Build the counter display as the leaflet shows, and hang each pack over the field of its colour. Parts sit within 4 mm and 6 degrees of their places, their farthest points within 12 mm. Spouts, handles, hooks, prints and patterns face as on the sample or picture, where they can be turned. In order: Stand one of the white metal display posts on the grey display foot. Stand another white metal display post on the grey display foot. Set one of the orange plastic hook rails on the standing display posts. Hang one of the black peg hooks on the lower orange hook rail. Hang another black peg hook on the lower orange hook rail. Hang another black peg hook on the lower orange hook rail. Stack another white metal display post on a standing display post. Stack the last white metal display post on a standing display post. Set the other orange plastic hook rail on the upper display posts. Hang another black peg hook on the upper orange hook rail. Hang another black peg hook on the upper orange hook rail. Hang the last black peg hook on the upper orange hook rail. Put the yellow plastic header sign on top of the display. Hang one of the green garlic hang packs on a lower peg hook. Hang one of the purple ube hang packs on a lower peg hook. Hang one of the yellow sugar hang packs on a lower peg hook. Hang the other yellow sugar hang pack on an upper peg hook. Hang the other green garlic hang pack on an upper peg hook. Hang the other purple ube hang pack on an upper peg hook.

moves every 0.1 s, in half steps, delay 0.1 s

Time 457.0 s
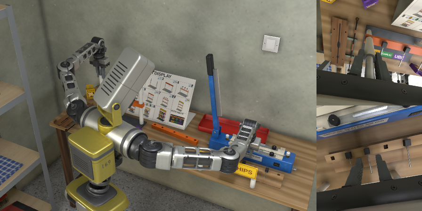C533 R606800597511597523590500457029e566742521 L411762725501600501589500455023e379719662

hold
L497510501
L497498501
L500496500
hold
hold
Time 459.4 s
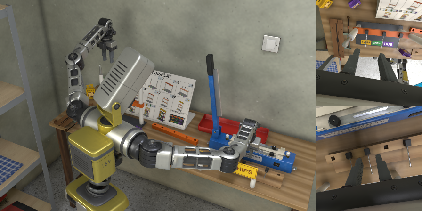C533 R606800597511597523590500457029e566742521 L430730716500600498579499439040e396703661

L596446450496526498500e567448478
L599450449498528499500e574450477
L603462446498530499500e576460477
L599492449496534498500e561478481
L596530452498538499500
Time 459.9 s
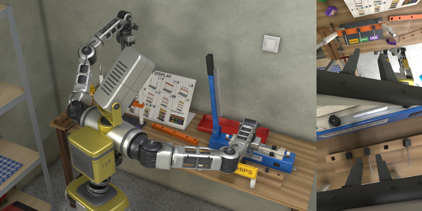C533 R606800597511597523590500457029e566741521 L458717701499600496560497420040e415692655

L584566457501540498500
L571590464501538498500
L562600470501536498500
L561602472501536498500
L560602469501536498500
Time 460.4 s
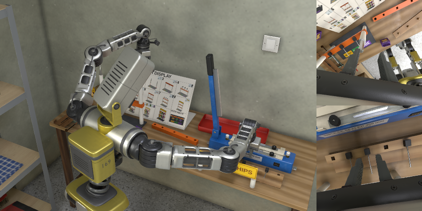C533 R606800597511597523590500457029e566741521 L477736691498600496530497405040e418697657

L561602468501536498500
L560602469501536498500e534534508
L562602470499536497500e543534503
L562602470501536498500
L559602471502536496500
